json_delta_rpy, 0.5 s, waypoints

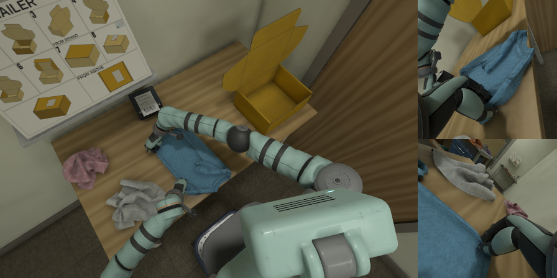R 603 63 14, 0 0 -100, 4 100 0, 1, tips 13 33 105, 18 48 106, 3 46 106. L 386 68 13, 0 0 -100, -71 70 0, 7, tips 13 -27 104, 18 -47 105, 4 -46 104. Base. Camera 196 116 897, 32 -28 -91, -60 -80 3

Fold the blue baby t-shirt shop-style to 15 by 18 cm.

{"right": {"position": {"x": -1.2, "y": -1.6, "z": -2.0}, "rotation": {"roll": 0.0, "pitch": 0.1, "yaw": 0.0}, "grip": 0.00, "thumb": {"thumb_x": 1.7, "thumb_y": 18.2, "thumb_z": -6.7}, "index": {"index_x": -1.0, "index_y": -15.0, "index_z": -4.8}, "middle": {"middle_x": 1.0, "middle_y": -10.2, "middle_z": -3.2}}, "left": {"position": {"x": 1.6, "y": -1.2, "z": -2.0}, "rotation": {"roll": 0.0, "pitch": 0.2, "yaw": 0.0}, "grip": 0.00, "thumb": {"thumb_x": 0.0, "thumb_y": -6.5, "thumb_z": 0.2}, "index": {"index_x": 0.0, "index_y": 7.0, "index_z": -0.2}, "middle": {"middle_x": 0.0, "middle_y": 4.2, "middle_z": 0.9}}, "base": {"forward": 0.1, "left": -0.4, "turn_left": 0.0}}
